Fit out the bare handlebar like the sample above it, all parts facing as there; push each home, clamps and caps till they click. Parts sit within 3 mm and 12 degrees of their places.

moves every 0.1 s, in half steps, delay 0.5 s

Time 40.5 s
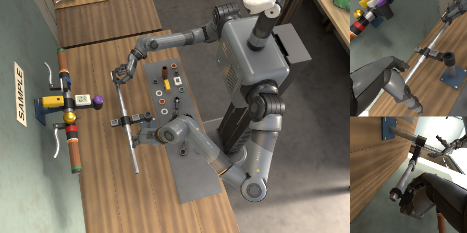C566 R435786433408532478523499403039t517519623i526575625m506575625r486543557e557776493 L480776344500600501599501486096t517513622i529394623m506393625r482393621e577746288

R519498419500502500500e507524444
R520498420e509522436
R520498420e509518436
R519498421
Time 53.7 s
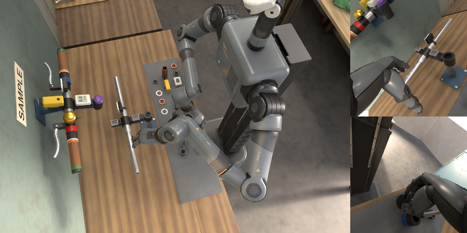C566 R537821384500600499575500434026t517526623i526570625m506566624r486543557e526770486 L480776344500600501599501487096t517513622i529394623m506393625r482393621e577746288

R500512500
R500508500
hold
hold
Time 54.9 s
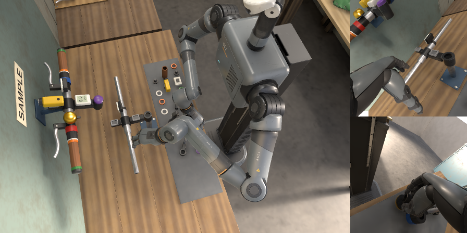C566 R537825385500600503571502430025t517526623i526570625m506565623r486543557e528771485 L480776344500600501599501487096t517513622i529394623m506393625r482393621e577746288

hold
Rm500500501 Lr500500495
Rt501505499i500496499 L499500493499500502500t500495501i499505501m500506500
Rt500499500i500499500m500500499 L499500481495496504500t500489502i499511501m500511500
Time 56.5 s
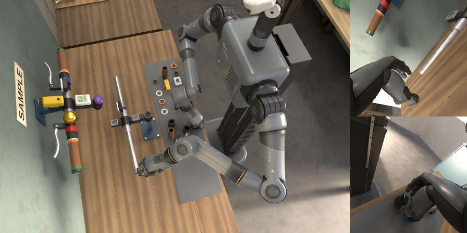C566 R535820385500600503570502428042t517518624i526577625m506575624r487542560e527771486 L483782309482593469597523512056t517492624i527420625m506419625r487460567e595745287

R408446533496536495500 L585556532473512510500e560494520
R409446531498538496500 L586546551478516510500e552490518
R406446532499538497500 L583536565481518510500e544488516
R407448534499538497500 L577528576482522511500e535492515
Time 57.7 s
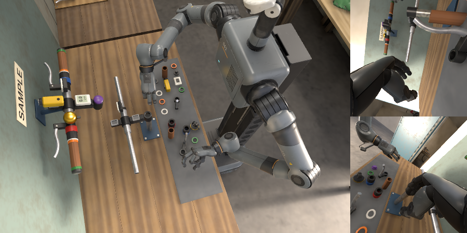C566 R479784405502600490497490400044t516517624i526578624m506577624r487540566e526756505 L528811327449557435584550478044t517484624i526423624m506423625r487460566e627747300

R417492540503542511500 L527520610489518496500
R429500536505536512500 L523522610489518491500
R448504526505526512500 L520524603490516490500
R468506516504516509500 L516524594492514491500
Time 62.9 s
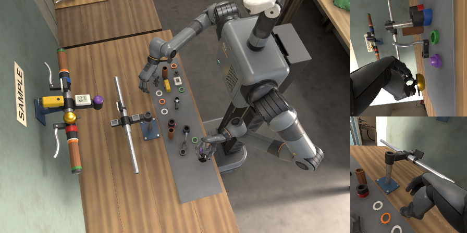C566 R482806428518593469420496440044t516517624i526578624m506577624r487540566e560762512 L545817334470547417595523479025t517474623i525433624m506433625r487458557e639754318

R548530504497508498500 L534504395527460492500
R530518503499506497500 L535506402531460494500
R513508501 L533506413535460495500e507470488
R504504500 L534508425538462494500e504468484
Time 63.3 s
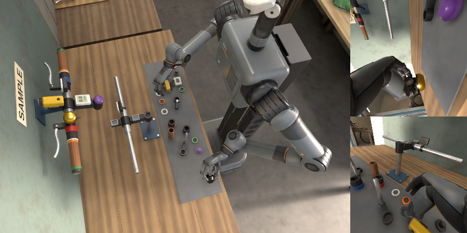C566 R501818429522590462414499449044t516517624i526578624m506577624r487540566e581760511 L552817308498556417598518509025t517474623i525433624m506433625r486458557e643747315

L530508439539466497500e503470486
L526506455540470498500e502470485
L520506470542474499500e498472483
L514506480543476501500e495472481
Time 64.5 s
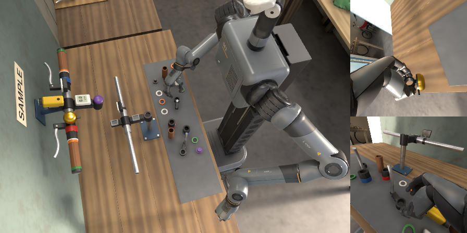C566 R511824430521589459412500453044t516517624i526578624m506577624r487540566e594757508 L567823276539592504569468565025t517474623i525433624m506433625r486458557e644727305

L419484546550486517500
L409478547550486517500
L403476546549486519500
L398474541546484519500
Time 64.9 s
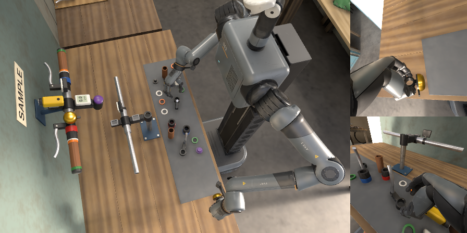C566 R511824430521589459412500453044t516517624i526578624m506577624r487540566e594757508 L558822284530586542564449558025t517474623i525432624m506433625r486458557e639727299

L397472536544484523500
L395470530543484525500
L396470526543484525500
L398472522542482526500
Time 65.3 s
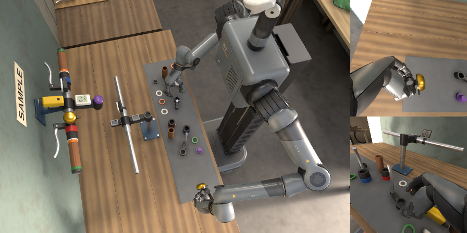C566 R511824430521589459411500453044t516517624i526578624m506577624r487540566e594757508 L538817295514567573566439543025t517474623i525432624m506433625r486458557e630736296

L400474519542480526500
L403474514541480528500
L407478509541480528500
L414484506540480527500
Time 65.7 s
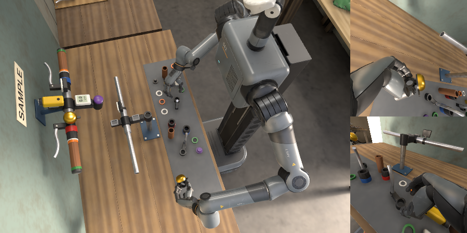C566 R511824430521589459411500453044t516517624i526578624m506577624r487540566e594757508 L514809303495538592573438530025t517474623i525432624m506433625r486458557e618750297

L422488504539478529500
L427492502539478529500
L439496502535480527500
L451498502529482521500
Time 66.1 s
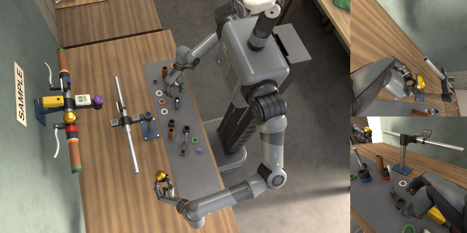C566 R511824430521589459411500453044t516517624i526578624m506577624r487540566e595757508 L492802307477503597582446521025t517474623i525433624m506433625r486458557e603764303

L466500499520486514500
L479500500513492510500
hold
L497500501502498501500
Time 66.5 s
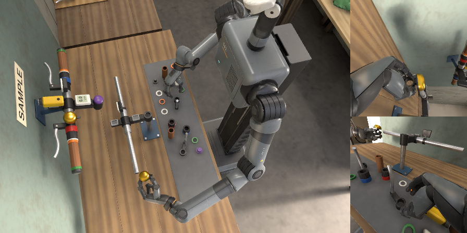C566 R511824430521589459411500453044t516517624i526578624m506577624r487540566e595757508 L474798307466468588589459520025t517474623i525433624m506433625r486458557e587773313

L500500500
hold
hold
hold
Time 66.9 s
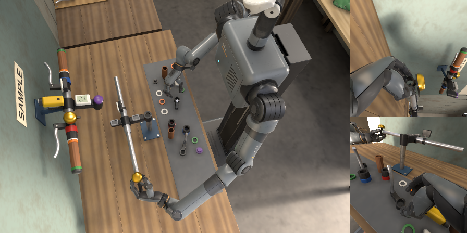C566 R511824430521589459411500453044t516517624i526578624m506577624r487540566e595757508 L467798307463453580591466522025t517474623i525433624m506433625r486458557e576775319

hold
hold
L501498503496500500500
L502496505493500501500
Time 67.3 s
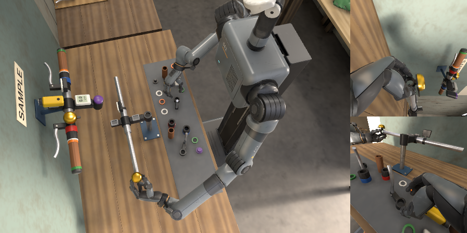C566 R511824430521589459412500453044t516517624i526578624m506577624r487540566e594757508 L467798307462452579591466523025t517474623i525433624m506433625r486458557e575775319

L501494507491498500500
L500494509489498499500t501480494m500512495r500499500
L500494509489498499500
L500496509493498501500
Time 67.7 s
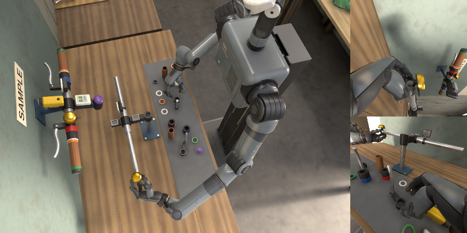C566 R511824430521589459412500453044t516517624i526578624m506577624r487540566e594757508 L467798307462453580591466523025t517474623i525433624m506433625r486458557e575775319

L499498511
L498500512498500499500
L498500512e506500497
L499500511
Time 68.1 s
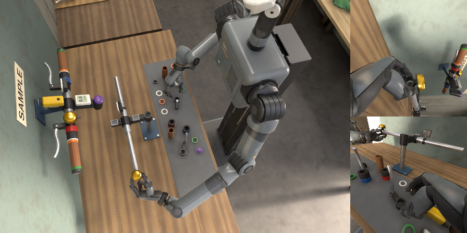C566 R511824430521589459412500453044t516517624i526578624m506577624r487540566e594757508 L467797308461459583591467527025t517474623i525433624m506433625r486457557e578776319

L497500510
L497500510
L498498508
L499498506
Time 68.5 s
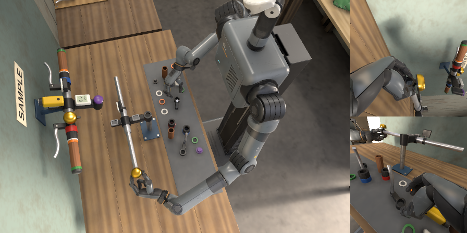C566 R511824430521589459412500453044t516517624i526578624m506577624r487540566e594757508 L466797311460462583590468528025t517474623i525433624m506433625r486457557e580777320

L500500504
hold
hold
L498500508503500502500
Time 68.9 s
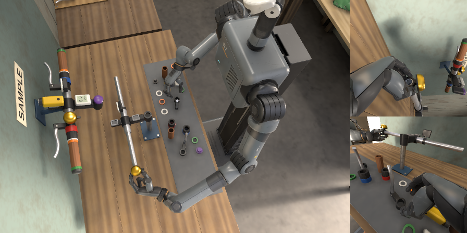C566 R511824430521589459412500453044t516517624i526578624m506577624r487540566e594757508 L466797313460462583590468528025t517474623i525433624m506433625r486457557e581777320

L495500520505498503500
L492500530508496502500
L492500539510496503500
L489500551508496502500
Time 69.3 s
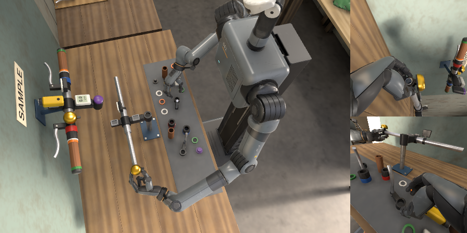C566 R511824430521589459412500453044t516517624i526578624m506577624r487540566e594757508 L466797314460462583590468528025t517474623i525433624m506433625r486457557e581777321

L486500561506498501500
L482498572
L481498579
L480498580e501506523
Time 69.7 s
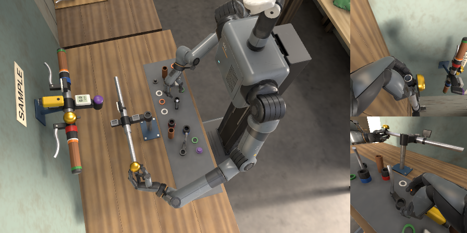C566 R511824430521589459412500453044t516517624i526578624m506577624r487540566e594757508 L465797318460457581590468528025t517474623i525433624m506433625r486457557e581778324

L481498579e500502509
L481498574e497500505
L482500568t502485496i500507498m500509496e492500502
L483500550t501495499i500502499m500503499e491500504
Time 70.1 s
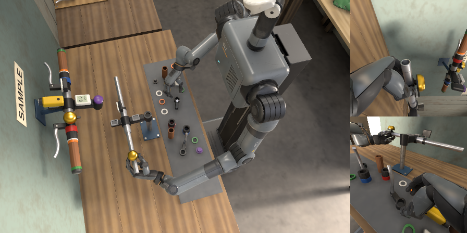C566 R511824430521589459412500453044t516517624i526578624m506577624r487540566e594757508 L461797333459454579590468528025t517474623i525433624m506433625r486457557e581781331

L487502532t500501500i500499500m500499500e492500507
L492502514498496499500m500498501
L496502502498494499500t500501500i500497501m500497501
L501500498496488500500i500498500m500498500
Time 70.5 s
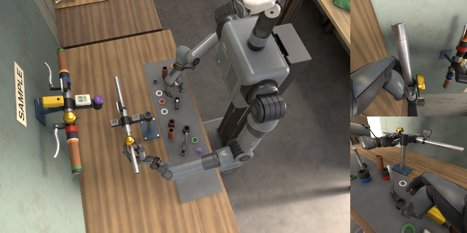C566 R511824430521589459412500453044t516517624i526578624m506577624r487540566e594757508 L456797349459454579590468528025t516474623i525433624m506433624r486457557e581782335

L502500497494482499500t500498500i500499500
L504500498494480499500
L504500498494480499500t500497499
L504500498495484497500t500496499
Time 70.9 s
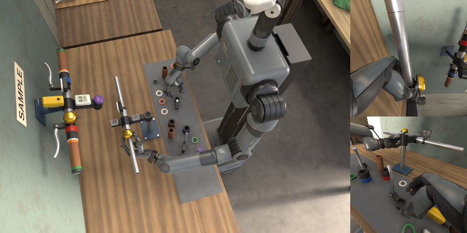C566 R511824430521589459412500453044t516517624i526578624m506577624r487540566e594757508 L454797355458454578590468530030t516478624i525432624m506432625r486457557e580782336

L501500498497490498500
L499500497498494499500
hold
Lt500496499
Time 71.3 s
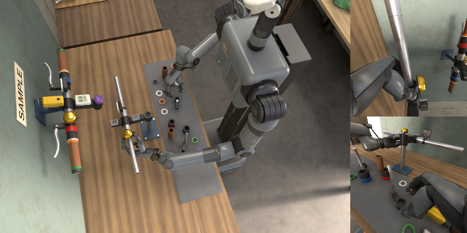C566 R511824430521589459412500453044t516517624i526578624m506577624r487540566e594757508 L455797355448458574585469542032t517479624i526431624m506430624r486457557e584783339

Lt499495499
Lt500498500i500502500m500503500r500503510
Lt500499500i500504500m500505500
hold
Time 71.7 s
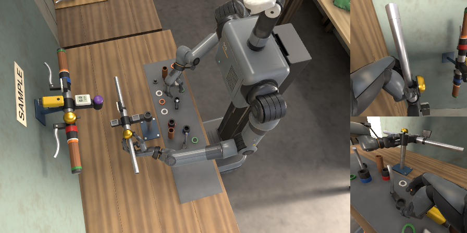C566 R511824430521589459412500453044t516517624i526578624m506577624r487540566e594757508 L455797354442460571581469549032t517479623i526431624m506430624r486457557e587784342

Lt500499500i500504500m500505500
Li500504500m500499500
Li500504500m500499500
Li500504500
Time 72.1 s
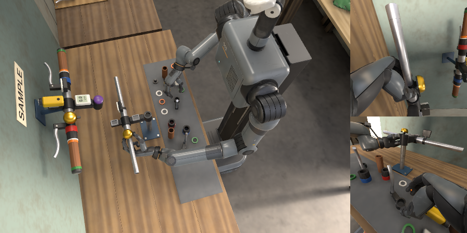C566 R511824430521589459412500453044t516517624i526578624m506577624r487540566e594757508 L455797354442460571581469549031t516479623i525432624m506432624r487459561e587784342

Lt501489498i500503499m500505498
Lt503467490i499513495m500515494r500500498
Lt506451477i498522490m500524488r500500497
Lt508447471i498524488m500526486
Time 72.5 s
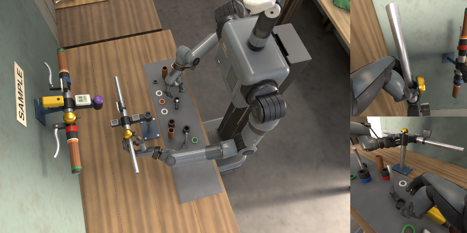C566 R511824430521589459412500453044t516517624i526578624m506577624r487540566e594757508 L455797354442460571581469549029t516480624i525436624m506434625r487460566e587784342

L499502502t508448472i498524489m500527486r500500497
L499502506i498525489r500500497
L498502512i498525488m500528485
L498500520r500500497
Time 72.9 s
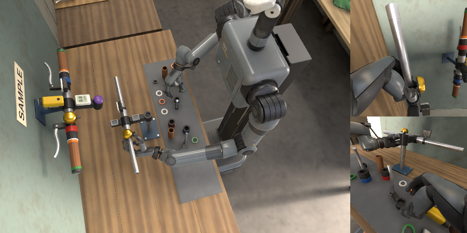C566 R511824430521589459412500453044t516517624i526578624m506577624r487540566e594757508 L455797354442460571581469549023t516477623i525440624m506435624r487460566e587784342

L494500531
R498500503 L491502541
R499500506 L491502543r500499498
L490500550
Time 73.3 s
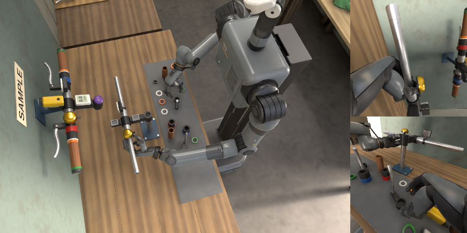C566 R511824430521589459412500453044t516517624i526578624m506577624r487540566e594757508 L455797354442460571581469549021t516475623i525440624m506435624r487460562e587784342

L488500553499504502500
R497502510497502501500 L487500555t507450472m500528486r500499498
L487500555
R495502513498500499500 L487500550
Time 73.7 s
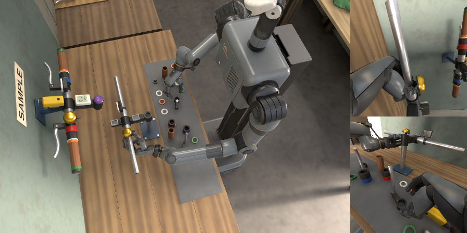C566 R511824429521589460412500453044t516517624i526578624m506577624r487540566e594757508 L455797356441460570581468550021t517474623i525439624m506434624r487460559e587784344

L490500538
L493500524
L497500514498506499500e499498481
L499500506
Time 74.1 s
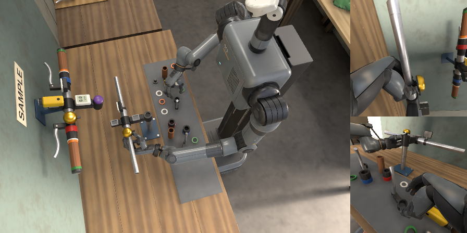C566 R512824429520589459411499454044t516517624i526578624m506577624r487540566e594757508 L455797357440459569580469551021t517474623i525439624m506434624r487458557e587784346

L499500506
R498502499 L499500506
L499500506500500500500
R498500499 L499500506
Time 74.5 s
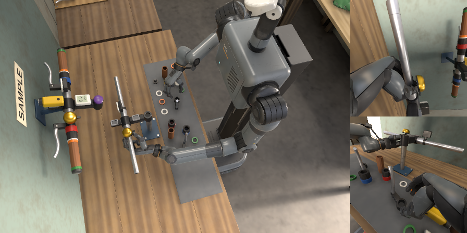C566 R511824430521589459411499454044t516517624i526578624m506577624r487540566e594757508 L455797356441459570581469550021t517474623i525439624m506434625r487458556e587784346

hold
R497500501500498500500 L499500502500500500500 B500500500
hold
hold
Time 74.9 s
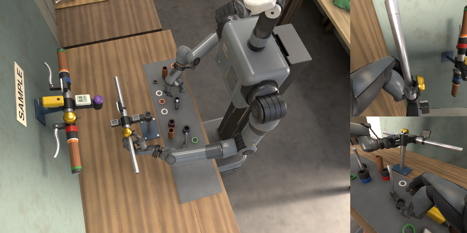C566 R511824430521589459411499454044t516517624i526578624m506577624r487540566e595757508 L455797356442460571582469549021t517474623i525439624m506434625r487458556e587784343

hold
L500500500
hold
hold
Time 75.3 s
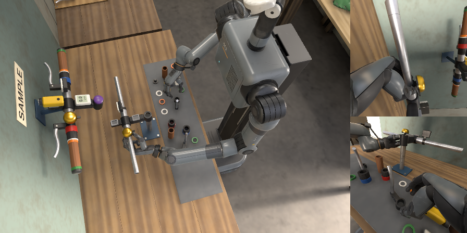C566 R511824430521589459411499453044t516517624i526578624m506577624r487540566e595757508 L455797356442459570581469549021t517474623i525439624m506434625r487458556e587784343

hold
R501502498 Lt508450473i498524489m500527486r500499500
R502506497 Lt503474492i499512496m500514495
R504512493 Lt500501500i500500501m500501500r500501500
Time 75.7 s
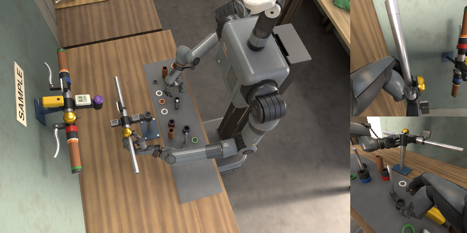C566 R511824430521589459411499453044t516517624i526578624m506577624r487540566e594757508 L455797356442460571581469549021t516474623i525439624m506434625r487458556e587784343

R505520487 Li500499500m500499500r500501500
R507528483 Lt500501500i500498500m500499500
R509530484500502500500 Lt500500499i500498499m500498499
R507526488 L499500502t500502499i500497499m500497499
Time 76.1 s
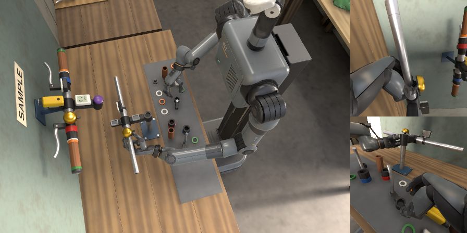C566 R511824430521589459412499453044t516517624i526578624m506577624r487540566e594757508 L455797356442460571581469549021t517474623i525439624m506434625r486457556e587784343

R505518491 Lt500506500i501489500m500491499r500501504
R502510497t500503500i500498500m500498500 Lt501509501i501484501m500489500r500502506
Rt500505500i500496500m500495500 Lt500506501i501488501m500493500r500502506
R500500500 Lt500502500i500495500m500498500r500501506
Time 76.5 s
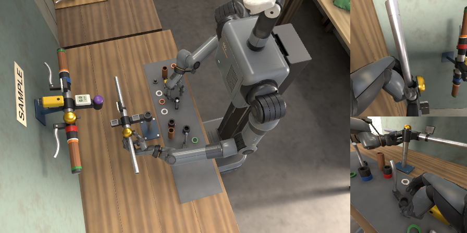C566 R512829427521589459411499454044t516517624i526578624m506577624r487540566e595759505 L455797356442460571581469549027t516478623i525437624m506432625r487458556e587784343

Rt500504500i500496500m500496500 Lt500499500r500500505
Rt500504500i500496500m500496500 Li500501500m500501500
Rt500504500m500496500
Rt500504500i500496500m500496500
